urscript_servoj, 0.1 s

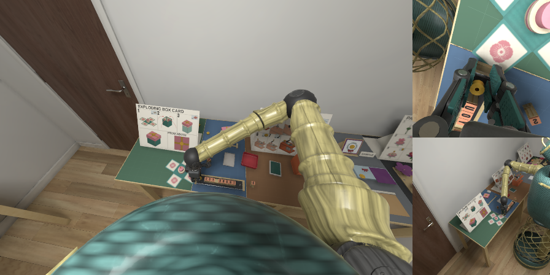R joints 86 18 61 124 -111 -68 24, 443 65 49, 0 -1 -100, 100 -5 0, 23. Torso joints 779. Base. Camera 126 1 821, 62 1 -78, 2 -100 0
servoj([1.5090, 0.3176, 1.0571, 2.1722, -1.9383, -1.1796, 0.4264])
rq_move(204)
set_torso([0.779])
set_base([0.000, 0.000, 0.0000])

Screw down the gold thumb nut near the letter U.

servoj([1.4516, 0.3596, 1.1195, 2.1605, -1.9497, -1.2368, 0.8532])
rq_move(216)
set_torso([0.778])
set_base([0.000, 0.000, -0.0002])
